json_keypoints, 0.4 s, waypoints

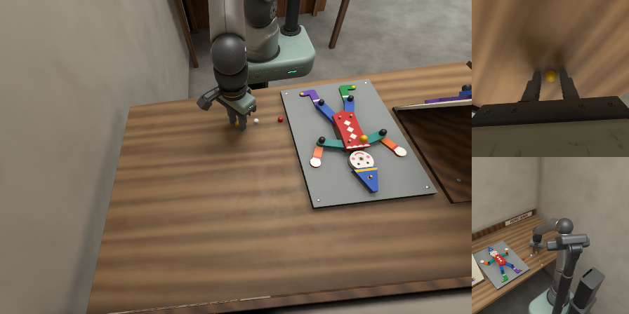R 437 -126 14, 0 0 -100, -78 -63 0, 31. Camera 853 -127 517, -51 -3 -86, 10 99 -9
{"arm": {"points": [437.0, -126.4, 134.4, 456.7, -110.3, 14.3, 416.7, -142.4, 14.4]}}

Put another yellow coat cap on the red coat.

{"arm": {"points": [437.0, -126.4, 138.1, 444.6, -120.1, 18.1, 429.0, -132.6, 18.1]}}
